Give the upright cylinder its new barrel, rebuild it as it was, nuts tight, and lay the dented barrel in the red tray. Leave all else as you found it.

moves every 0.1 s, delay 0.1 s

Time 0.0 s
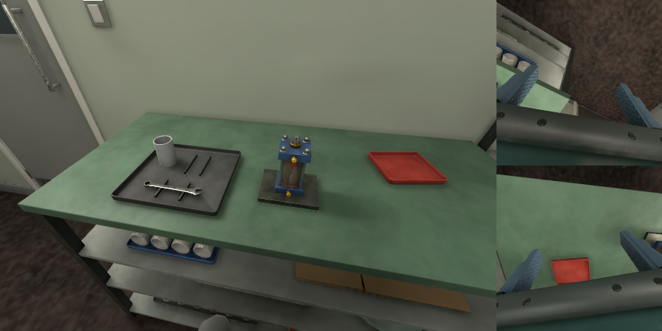C537 R609541319500600499401500487110e540481289 L353560306500600500401500488110e371513233

hold
R500497500 L500497500
R500491500e500491500 L500491500e500491500
R500482500e500482500 L500482500e500482500
R500475500e500477500 L500475500e500476500
R500474500e500477500 L500474500e501476500
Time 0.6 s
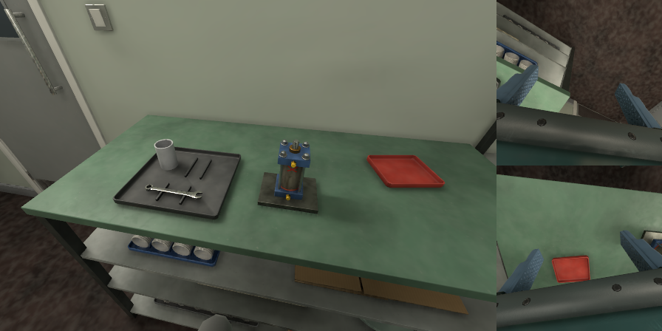C537 R609541319500600499401500487110e540482289 L353559306500600500401500488110e372514233

R500476500e500478500 L500476500e501477500
R500478500e500479500 L500478500e500478500
R500481500e500479500 L500481500e500480500
R500486500e500480501 L500486500e499482499
hold
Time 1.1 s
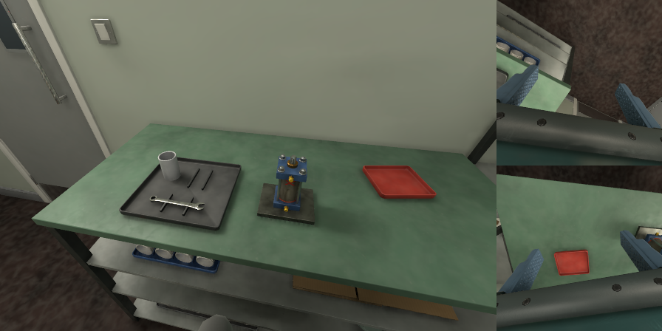C537 R609540319500600499401500487110e540482289 L354559306500600500401500488110e372513233

hold
hold
hold
hold
B501499498
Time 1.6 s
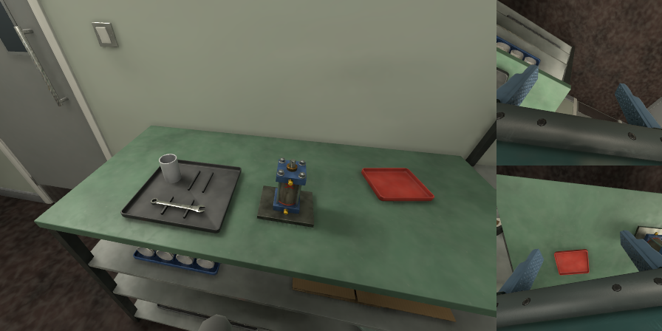C537 R609541319500600499401500487110e540481289 L353560306500600500401500488110e372513233

B505496488
B511490471
B517483453
B521478441
B523476434
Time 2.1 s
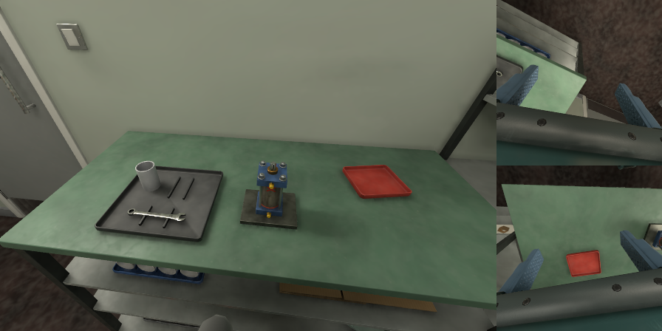C537 R609541319500600499401500487110e538481289 L354560306500600500401500488110e371513229

B523476434
B522478439
B518482451
B512488467
B505494484
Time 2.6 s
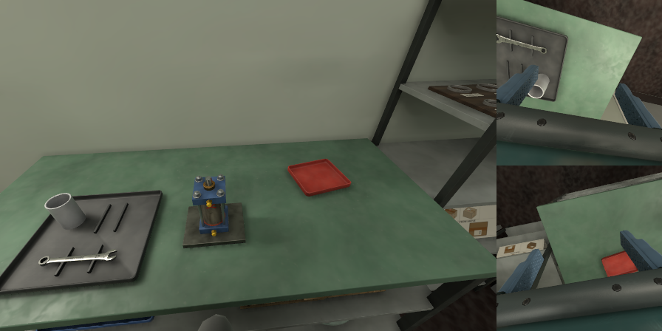C537 R609542318500600499401500487110e538481288 L353560306500600500401500488110e371513230

hold
hold
hold
hold
hold
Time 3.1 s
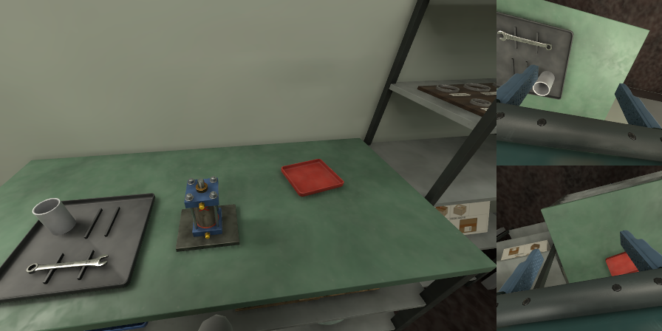C537 R609541319500600499401500487110e540481289 L353560306500600500401500488110e372513233

hold
hold
hold
R508504500497499496475 L498504503501503505500
R516507499493498492500 L496509506502506512500
R528511498487497486500 L494513512503512521500
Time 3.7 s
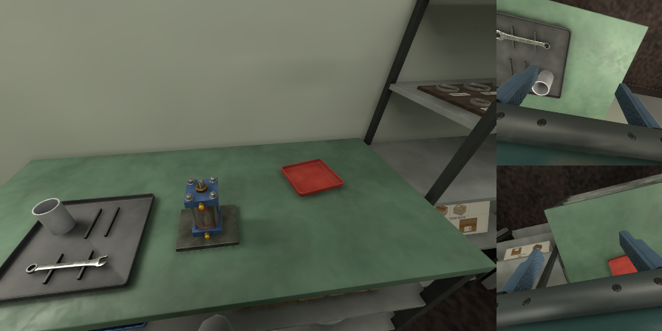C537 R611542319504600496401503486103e540482290 L353561307495600501401495490110e372513233

R539514497481496480500e501524530 L494515518506518527500
R547512496477493476500e501531534 L499511525510524530500
R550508496475491475500e501537535 L507507529513528529500
R550501496473490475500e501542533 L517501530515531526500
R549496498471489474500e502545531 L526497530516532522500
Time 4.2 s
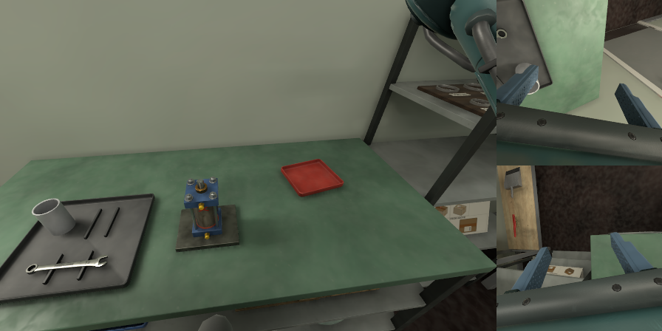C537 R630547317537587467409529471085e541495305 L352567316456587522414452518110e371514229

R547489502470488474500 L534493528517533518500
R543485506470487476500 L540490524517533515500e497515481
R539480511468486477500 L545488520517533512500
R535477516467486477500 L547487516516532510500
R529476522466486478500 L548486512516532509500
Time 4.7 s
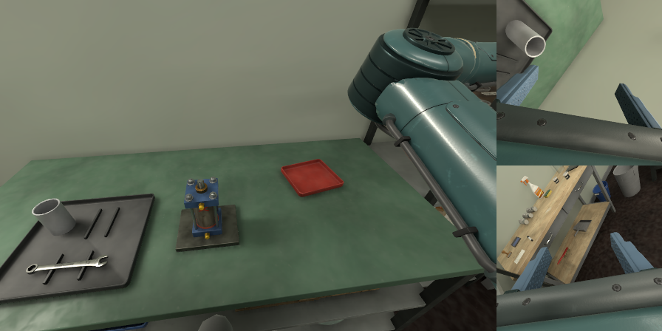C537 R655539320579529446438536430085e543520319 L373563331464555576457418539110e369522220

R524475527466486480500 L549485509517533508500
R518475532464486481500e508551505 L549483507519534507500e503502490
R513476536464486481500e509549501 L547482507519534508500e497522491
R506479540465487483500 L543485509519534510500
R501482542466489483500 L540487512520534511500
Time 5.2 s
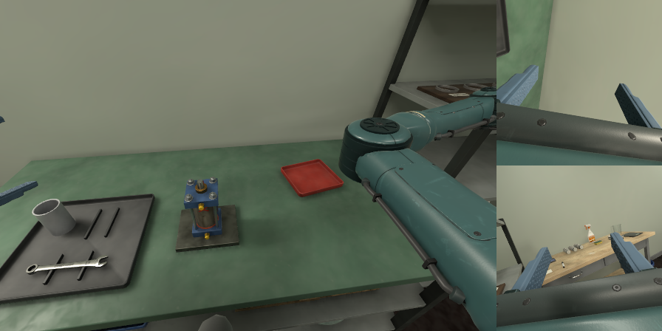C537 R665526336590470468466498406085e547547324 L397554335510524597492403525110e370525212

R496484545465490483500 L540493515518534514500
R493489546465491484500 L542497518516533516500
R488493548465492484500 L543502518515531518500
R484496548465493484500 L543507517514529520500
R480500547465495484500 L544510515512528522500
